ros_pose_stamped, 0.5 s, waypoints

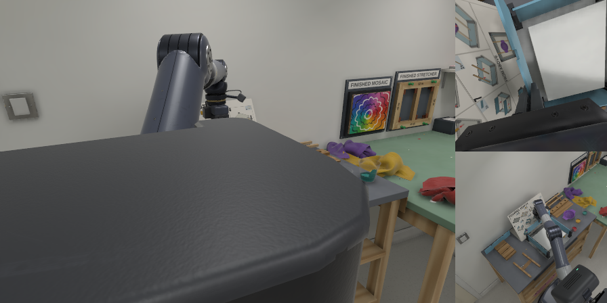R 621 -284 169, 0 0 -100, -100 0 0, 4. Base. Camera -237 -17 443, 89 -31 -34, -34 -94 -4
pose: {position: {x: 0.6205, y: -0.2841, z: 0.1695}, orientation: {x: -0.707, y: 0.707, z: -0.001, w: 0.002}}
gripper: {position: 0.0036}
base: {forward: 0.0000, left: 0.0000, turn_left: 0.000}

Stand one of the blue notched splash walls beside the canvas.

pose: {position: {x: 0.6205, y: -0.2841, z: 0.1445}, orientation: {x: -0.707, y: 0.707, z: -0.001, w: 0.002}}
gripper: {position: 0.0003}
base: {forward: 0.0000, left: -0.0001, turn_left: 0.000}
